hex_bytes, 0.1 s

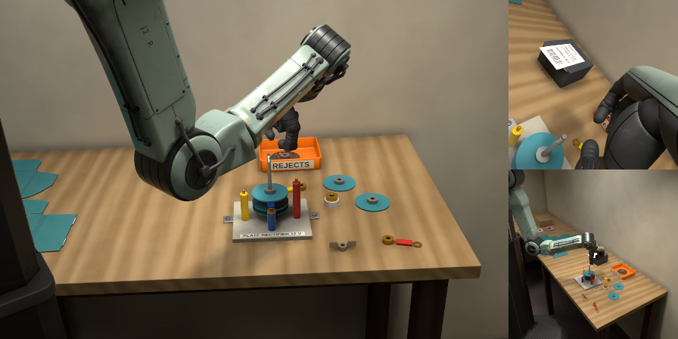R 25 520 1088, -4 100 3, -46 -4 88, 15, tips 23 32 129, 23 80 131, 8 52 89, -13 48 80. Base. Camera 1528, -2 47 88, 100 5 0

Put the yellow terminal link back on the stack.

7568558C28127E77AADEC800800800800800800800800800800800800800800800
